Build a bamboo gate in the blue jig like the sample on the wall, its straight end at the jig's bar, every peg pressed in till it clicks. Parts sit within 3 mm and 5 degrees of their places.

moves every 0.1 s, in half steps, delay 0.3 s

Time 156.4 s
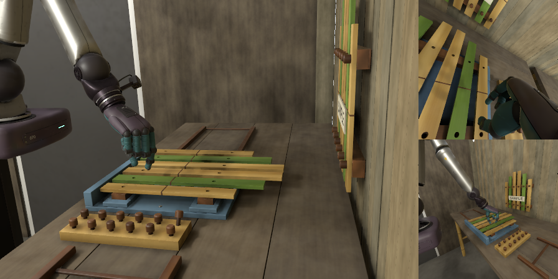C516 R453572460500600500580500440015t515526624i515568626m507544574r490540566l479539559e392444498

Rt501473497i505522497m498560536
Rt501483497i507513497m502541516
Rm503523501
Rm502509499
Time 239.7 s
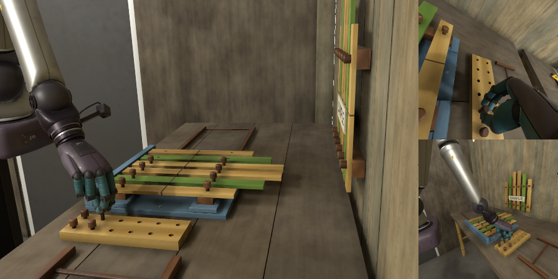C516 R436583430500600500573500431008t515536623i524559625m506558625r490540560l479540555e388450469

R501434508500498500500r500501498l500501498
R503438523500494500500
R507450541500488500500
R511468560500482500500m500494497r499502499
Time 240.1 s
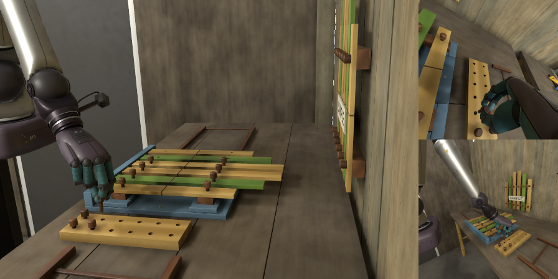C516 R436576430500600500573500431008t515536623i524559625m506558625r490541557l478541553e384446474

R515484576500476500500
R521494595500472500500
R525498612500466500500
R528498626500464500500
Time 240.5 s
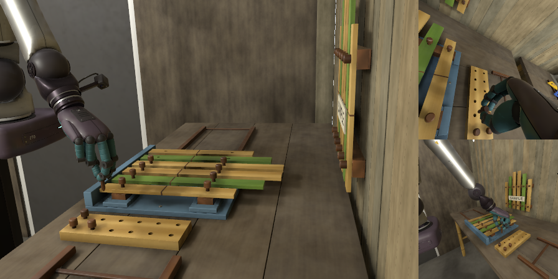C516 R437568436500600500576500435008t515536623i524559625m506558625r490542556l478542551e377442482

R529500632500460500500
R528500636502460500500
R530500636502458498500
R530500638502458498500
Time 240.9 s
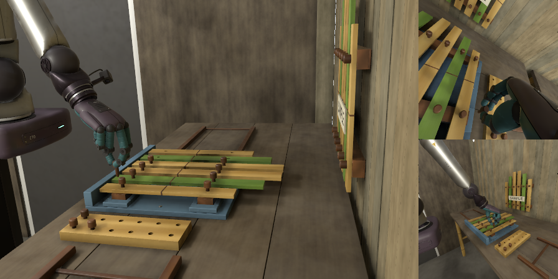C516 R441567453500600499587500450008t515535623i524558625m506558625r490543556l478542551e375440487

R530500636500460498500
R528500636500460500500
R527500632502462500500
R525500618502464500500
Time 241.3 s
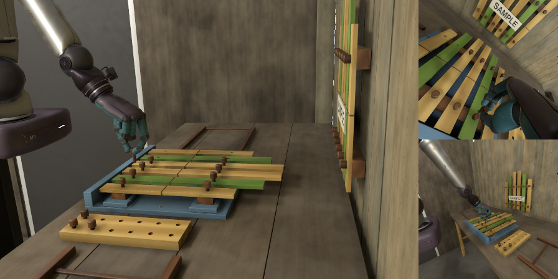C516 R446567473500600500595500469008t515535623i524558625m506558625r490543556l478542551e375440492

R522500603502468500500
R518500585500474500500
R514504566500480500500
R509514545
